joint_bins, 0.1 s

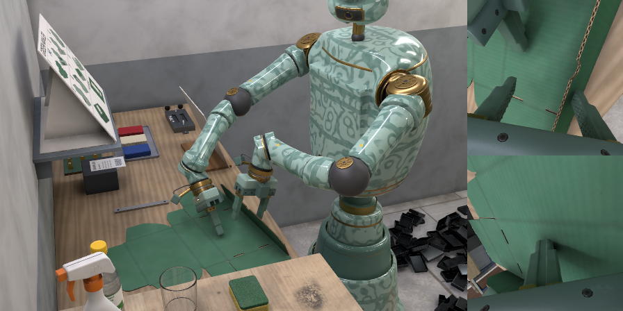R joints 72 2 -93 43 134 -64 35, 535 67 16, -12 62 -77, 5 -77 -63, 0. L joints 75 30 -91 110 83 -101 29, 459 102 72, 30 2 -95, -95 -9 -30, 74. Torso joints 349. Base. Camera 982 1261 917, -34 -82 -46, -92 39 -2

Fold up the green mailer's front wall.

128 128 128 128 128 128 128 1 125 129 133 117 142 138 109 204 128 128 128 128
